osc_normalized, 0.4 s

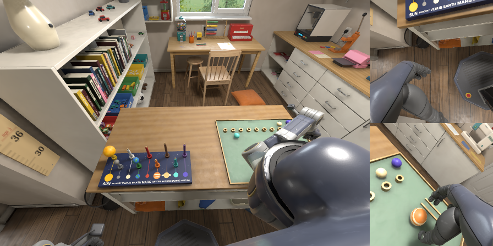R 227 -793 110, 1 1 -100, -17 -98 -1, 66, tips 15 6 124, 24 87 125, 7 87 125, -10 40 66, -21 39 60. L 187 213 136, -52 -9 -85, -84 -14 53, 96, tips 15 12 123, 21 -106 124, 4 -106 125, -13 -107 122, -28 -104 102. Base. Head -26 48. Camera 102 -37 728, 60 -30 -74, -45 -90 0

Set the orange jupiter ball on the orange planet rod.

[-0.045, -0.065, -0.165, 0.000, -0.005, -0.040, -0.37, 0.000, 0.000, 0.000, 0.000, 0.000, 0.000, 0.000, 0.000, 0.000, 0.000, 0.000, 0.000, 0.000, 0.000, 0.000, 0.000, 0.000, 0.000, 0.000, 0.000, 0.000, -1.00, 0.000, 0.000, 0.000, 0.000, 0.000, 0.000, 0.000, 0.000, 0.000, 0.000, 0.000, 0.000, 0.000, 0.000, 0.000, 0.000, 0.000, 0.000, 0.000, 0.000]
